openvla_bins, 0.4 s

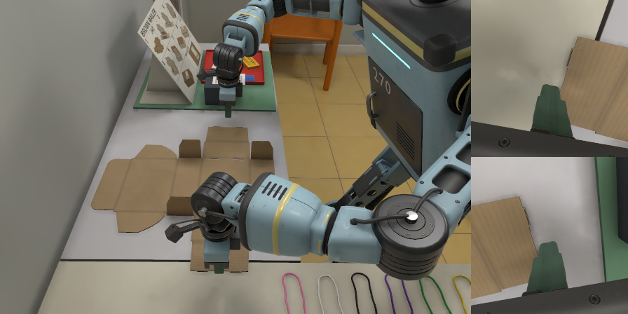R -24 -145 1179, -1 69 72, 3 -72 69, 0. L -35 236 762, 0 79 62, 1 -62 79, 0. Base. Camera 733, 1 -74 -67

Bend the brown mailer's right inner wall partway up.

126 145 138 128 128 128 0 126 141 141 128 128 128 0 128 128 128
